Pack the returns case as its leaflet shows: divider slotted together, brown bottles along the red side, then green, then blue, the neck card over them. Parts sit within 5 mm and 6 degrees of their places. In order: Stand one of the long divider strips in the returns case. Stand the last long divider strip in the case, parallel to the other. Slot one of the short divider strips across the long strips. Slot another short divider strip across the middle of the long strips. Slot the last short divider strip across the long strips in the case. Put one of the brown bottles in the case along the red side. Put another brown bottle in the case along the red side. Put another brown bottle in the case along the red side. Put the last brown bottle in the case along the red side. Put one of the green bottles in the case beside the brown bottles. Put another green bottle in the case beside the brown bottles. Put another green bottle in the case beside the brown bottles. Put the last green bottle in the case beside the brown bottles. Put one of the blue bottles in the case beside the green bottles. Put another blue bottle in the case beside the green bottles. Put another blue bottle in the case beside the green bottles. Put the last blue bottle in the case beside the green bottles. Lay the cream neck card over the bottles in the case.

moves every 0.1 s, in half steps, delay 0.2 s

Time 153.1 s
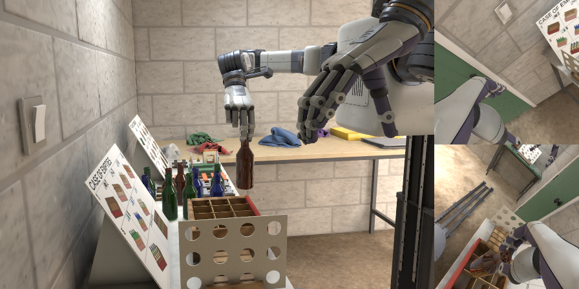C511 R517540498500600499513499401015t515532624i524563625m505562625r490543555l478542550e525488600 L542518374500600500599500513096t515512623i521394624m504394625r487393622l472396602e640500357

R503544462
R501534492
R501518502
hold
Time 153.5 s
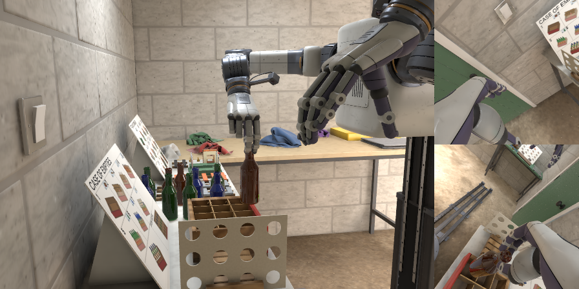C511 R518547485500600499513499401015t515532624i524563625m505562625r490543555l478542550e518491591 L542518374500600500599500513096t515512623i521394624m504394625r487393622l472396602e640500357

hold
hold
hold
R498516501499500498500
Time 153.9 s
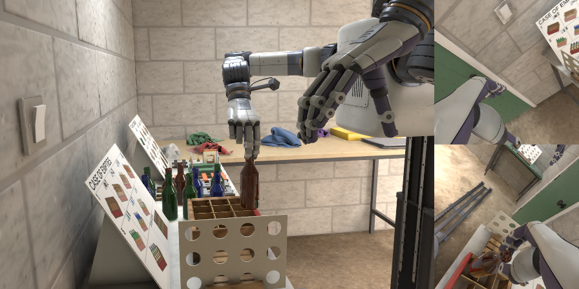C511 R518548485500600498512499401015t515532624i524563625m505562625r490543555l478542550e518492591 L542517374500600500599500513096t515512623i521394624m504394625r487393622l472396602e640500357

R498532501500500497500
R498546501e498520494
R499552498e497516493
R500564500
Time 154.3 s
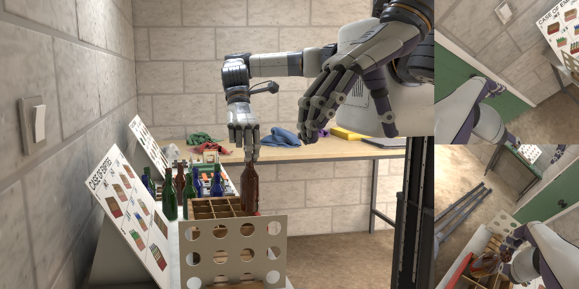C511 R518552485501600498512498401015t515532624i524563625m505562625r490543555l478542550e518495590 L542517374500600500599500513096t515512623i521394624m504394625r487393622l472396602e640500357

R500574500
R500578500t503526490i497485495m500488495
R500572500
R501550502
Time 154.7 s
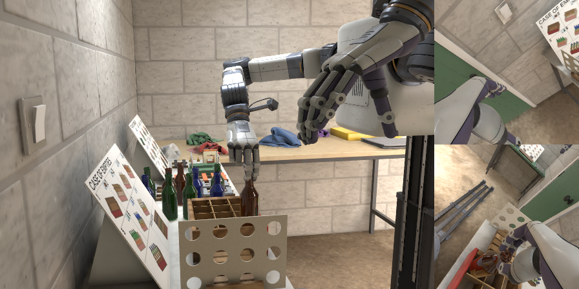C511 R518566485501600499513499401015t515532624i524563625m505562625r490543555l478542550e517502589 L542518374500600500599500513096t515512623i521394624m504394625r487393622l472396602e640500357

R501528502t502520493i498489496m500491496
R500510500t501507498i499496499m500497499
R500504500t500499500i500501500m500501500
Rt500497500i500503500m500503500
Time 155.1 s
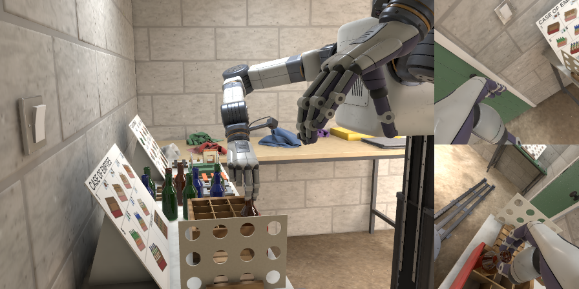C511 R518576485501600499513499401016t515532624i524563625m506562625r490543555l478542550e518506588 L542517374500600500599500513096t515512623i521394624m504394625r487393622l472396602e640500357

Rt500496500i500505500m500505500
Rt500493500i500507500m500507500r500498504l501498502
Rt500495500i500504500m500505500l500498505
Rt500498500i500501500r500498507l500499504
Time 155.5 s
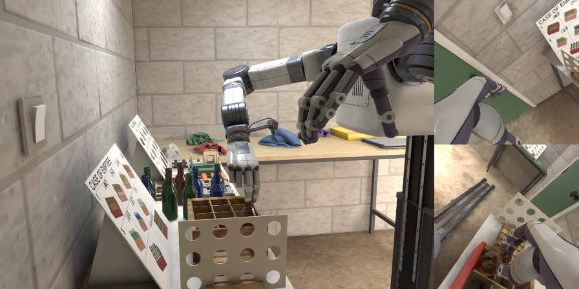C511 R518576485501600499513499401024t515527625i524567625m506566625r490543556l478541551e518506588 L542517374500600500599500513096t515512623i521394624m504394625r487393622l472396602e640500357

R500490500m501500500r500500504l500499506
R498472501r500500502
R492444509r500500502l501500504
R482416522r500500502e510452528
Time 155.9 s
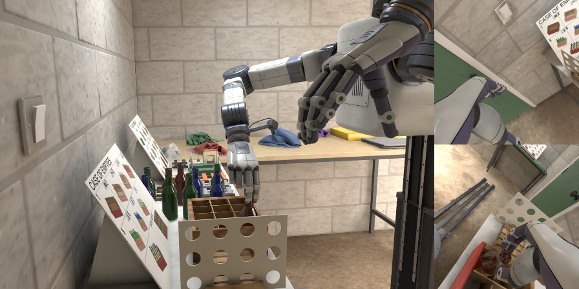C511 R518575485501600499513498401031t515524625i524569625m506570625r490541562l478539557e518505588 L542517374500600500599500513096t515512623i521394624m504394625r487393622l472396602e640500357

R465416546r500500502e522448544
R442438572r500500502
R430474589
R422500598r500499501
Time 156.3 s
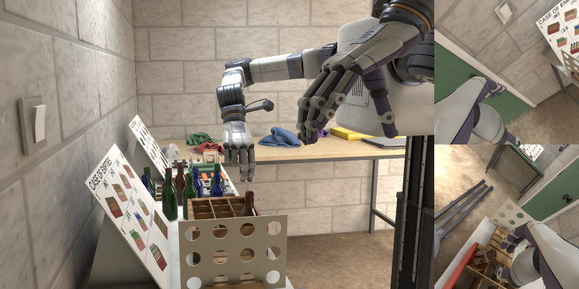C511 R513559492501600499512499401030t515524625i524569625m507569625r490541564l479539560e522496597 L542517374500600500599500513096t515512623i521394624m504394625r487393622l472396602e640499357

R421514599500500500500
R420520598
R422520598e523504522
R422520598
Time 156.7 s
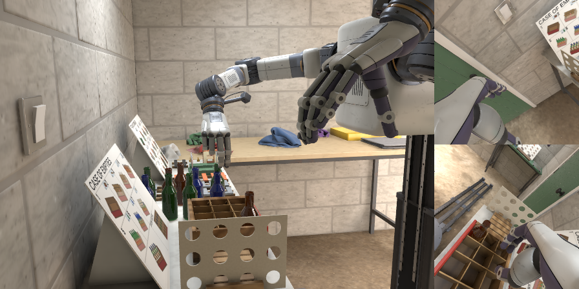C511 R497559512501600498512498401030t515524625i524569625m507569625r490540566l479539560e531498607 L542517374500600500599500513096t515512623i521394624m504394625r487393622l472396602e640499357

R422520598
R422520598
R422522598
R421520597e486506486
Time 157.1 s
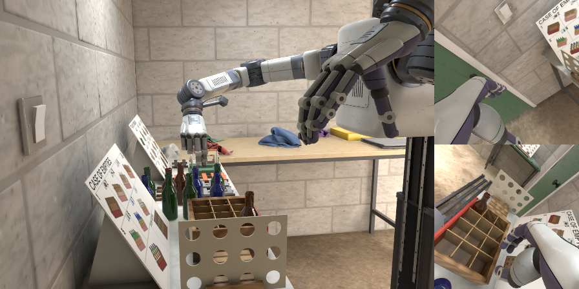C511 R481563532501600498512498401030t515524625i524569625m507569625r490540566l479539560e534500609 L542517374500600500599500513096t515512623i521394624m504394625r487393622l472396602e640500357

R423520595501500502500e482504481
R424518594
R435518583
R452512559
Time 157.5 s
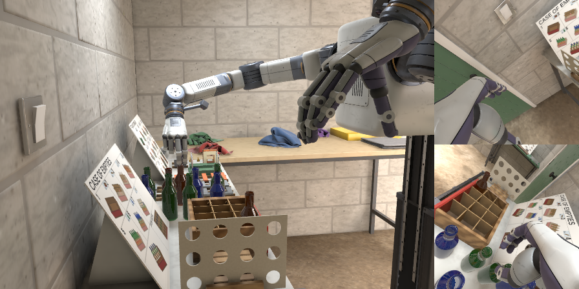C511 R465567552500600498512498401030t515524625i524569625m507569625r490540566l479539560e530502605 L542517374500600500599500513096t515512623i521394624m504394625r487393622l472396602e640500357

R473508534
R489502512
hold
hold
